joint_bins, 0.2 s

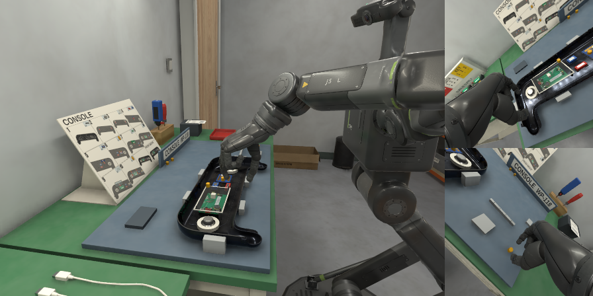R joints 69 93 -76 124 -109 46 -156, 392 -370 61, 0 0 -100, 97 25 0, 14, tips 15 27 125, 15 68 126, 6 43 74, -10 41 66, -22 39 60. L joints -19 111 26 128 76 -56 58, 419 311 167, 0 0 -100, -100 0 0, 24, tips 15 -19 124, 15 -74 125, 6 -43 74, -10 -40 66, -21 -39 59. Torso joints 272. Base. Camera 357 877 428, 16 -93 -32, -98 -18 1

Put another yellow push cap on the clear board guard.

128 127 128 128 127 129 130 37 128 128 128 128 128 128 128 128 128 128 128 128 128 128 128 128 128 128 128 128 128 128 65 128 128 128 128 128 128 128 128 128 128 128 128 128 128 128 128 128 128 128
